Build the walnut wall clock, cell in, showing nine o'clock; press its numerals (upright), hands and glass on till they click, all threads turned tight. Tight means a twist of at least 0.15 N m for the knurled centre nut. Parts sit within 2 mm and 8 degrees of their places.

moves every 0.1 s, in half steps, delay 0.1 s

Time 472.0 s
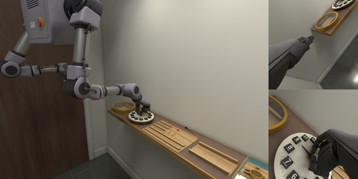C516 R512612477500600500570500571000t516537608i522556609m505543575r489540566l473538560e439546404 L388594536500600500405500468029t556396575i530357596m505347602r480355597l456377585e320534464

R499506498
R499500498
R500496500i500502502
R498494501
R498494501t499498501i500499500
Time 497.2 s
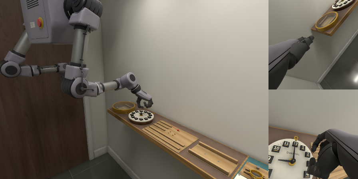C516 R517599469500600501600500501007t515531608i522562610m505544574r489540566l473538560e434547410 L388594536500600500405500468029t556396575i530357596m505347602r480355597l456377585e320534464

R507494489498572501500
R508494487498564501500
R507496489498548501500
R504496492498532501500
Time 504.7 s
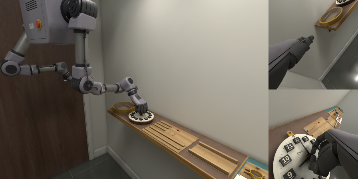C516 R511610476500600500578500437000t516538609i522555610m505543574r489540566l473538559e433549435 L379594546500600500405500468029t556396575i530357596m505347602r480355597l456377585e312534474

Rt500498502
Rt499502498i500499499
hold
hold
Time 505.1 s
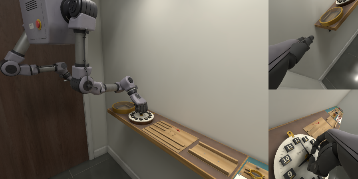C516 R511610477500600500578500437000t516536610i522555610m505543574r489540566l473538559e433549436 L379594546500600500405500468029t556396575i530357596m505347602r480355597l456377585e311534474

R500488500t500499499i500502500
R503480497500498500500t500496499i501505500
R522484482500492500500t500494499i501507500
R543494465500482500500t500495500
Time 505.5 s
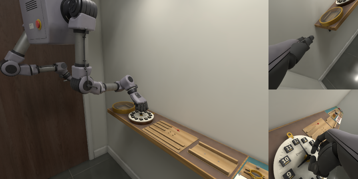C516 R511607476500600500578500438000t516536608i522557609m505543574r489540566l473538559e433549435 L379594546500600500405500468029t556396575i530357596m505347602r480355597l456377585e311533474

R569498446499466498500
R584500435501454497500
R592500428501442497500
R595500425503434497500
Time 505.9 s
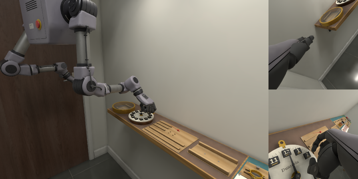C516 R524607467501600501590500456007t515531608i522562609m505543574r489540566l473538559e442548420 L379593546500600500405500468029t556396575i530357596m505347602r480355597l456377585e311533474

R597500422503428495500
R595500425503430495500
R594504427503434497500
R593508430503440497500
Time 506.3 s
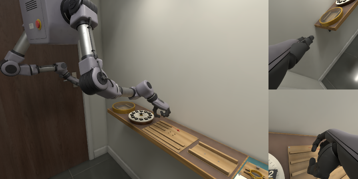C516 R546607450502600503599497510007t515531608i522562609m505543574r489540566l473538559e467532390 L379594546500600500405500468029t556396575i530357596m505347602r480355597l456377585e311533474

R582522443503452497500
R567534459503466497500
R541540482501482497500
R523538494499492498500
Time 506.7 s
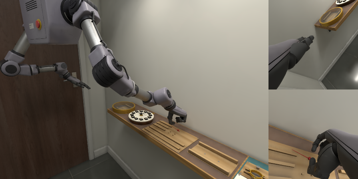C516 R561611440502600505592496538007t515531608i522562609m505543574r489540566l473538559e476527389 L379594546500600500405500468029t556396575i530357596m505347602r480355597l456377585e311533474

R509524501
R501510504
hold
hold
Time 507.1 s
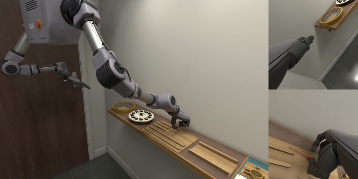C516 R564616439503600505591495542007t515531608i522562609m505543574r489540566l473538559e477530394 L379594546500600500405500468029t556396575i530357596m505347602r480355597l456377585e312533474

hold
R499502498501500497500
R499504498
R499508498
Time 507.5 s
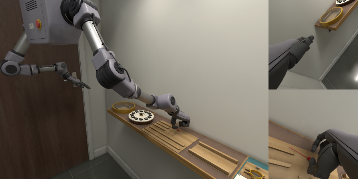C516 R564616439504600506591494542007t515531608i522562609m505543574r489540566l473538559e477530394 L379594546500600500405500468029t556396575i530357596m505347602r480355597l456377585e312534474

R500510500
R500512500
R498512501
R501512502
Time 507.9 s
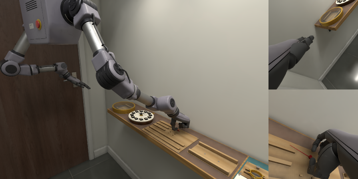C516 R564619439504600506591494542007t515531608i522562609m505543574r489540566l473538559e476531396 L379594546500600500405500468029t556396575i530357596m505347602r480355597l456377585e312534474

R500510500
R500508500
hold
hold
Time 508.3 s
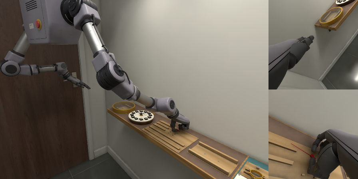C516 R564621439504600506591494542007t515531608i522562609m505543574r489540566l473538559e476532398 L379594546500600500405500468029t556396575i530357596m505347602r480355597l456377585e312534474

hold
Rt500504500i500498500
Rt500507500i500495500
Rt500506500
Ri500495500
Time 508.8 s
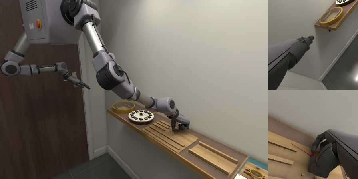C516 R564621439504600506591494542001t515535608i522559609m505543574r489540566l473538559e476532398 L379594546500600500405500468029t556396575i530357596m505347602r480355597l456377585e312534474

Rt500502500i500495500
Rt500499500i500500501
Rt500500499i500499499m500500499
Rt501503497i500497497m500500497r500500497l500500497
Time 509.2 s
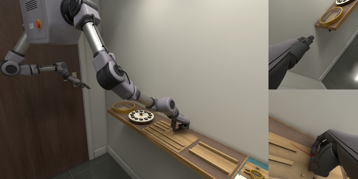C516 R564620439504600506591494542000t515536609i522556610m505543574r489540566l473538559e476532398 L379594546500600500405500468029t556396575i530357596m505347602r480355597l456377585e312534474

R500502500t501502498
Rt501504499i500496498m500500497r500500497
Rt500504499m500500497r500500497l500500498
Rm500500497l500500498
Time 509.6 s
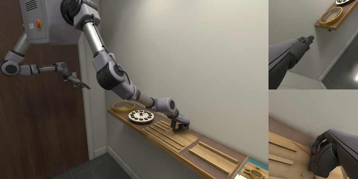C516 R564621439504600506591494542000t516537608i522556609m505543570r489540562l473538556e476532398 L379594546500600500405500468029t556396575i530357596m505347602r480355597l456377585e311534474

Rm500500497r500500497l500500498
R500498500
R500488500m500500497r500501498l500501498
R497472499
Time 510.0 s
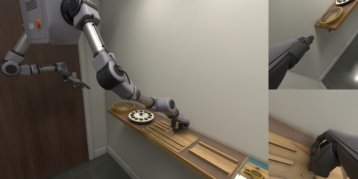C516 R564620439504600506591494542000t515537608i522556609m505543567r489540559l473538554e476532397 L379594546500600500405500468029t556396575i530357596m505347602r480355597l456377585e312534474

R491454499500502500500
R473446509498512501500m500501498r500501499l500501499
R447452530499534503500
R425462548501554502500
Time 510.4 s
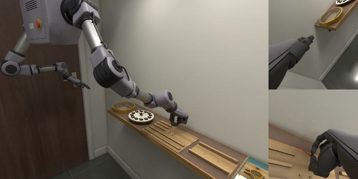C516 R560611440504600504593494536000t515537608i522556609m505544565r488541558l473539552e475528390 L379594546500600500405500468029t556396575i530357596m505347602r480355597l456377585e311534474

R418480558500566500500
R423492559500572500500
R423498561500576500500
R424500558499576503500
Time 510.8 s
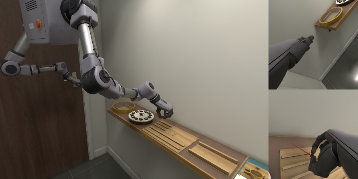C516 R544607451506600503599494489000t515537608i522556609m505544564r488542558l472539552e462536395 L379594546500600500405500468029t556396575i530357596m505347602r480355597l456377585e312534474

R426502558499576503500
R425502560499576503500
R420504564499576503500
R420502564499572503500
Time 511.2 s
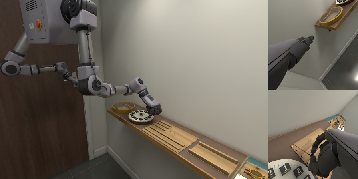C516 R527606464506600499575495434000t515537608i522556609m505544564r488542558l472539552e446549425 L379594546500600500405500468029t556396575i530357596m505347602r480355597l456377585e312534474

R423502561499562503500
R433502553499548503500
R449502542499532503500
R465500528499520503500
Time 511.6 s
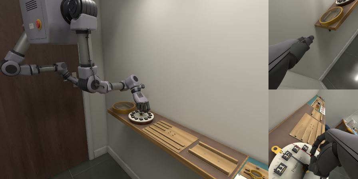C516 R514607474505600497549495413000t515537608i522556609m505544564r488542558l472539552e441550440 L379594546500600500405500468029t556396575i530357596m505347602r480355597l456377585e312534474

R483502512
hold
hold
hold
R500500500502498499500
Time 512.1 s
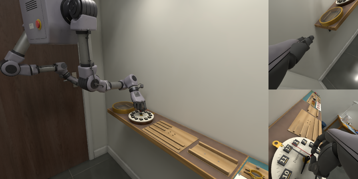C516 R511607476504600496544495410000t515537608i522556609m505544564r488542558l472539552e439549445 L379594546500600500405500468029t556396575i530357596m505347602r480355597l456377585e312534474

R500500500503496497500
R500502500504494494500
R501504502504492494500
R501506502504492494500
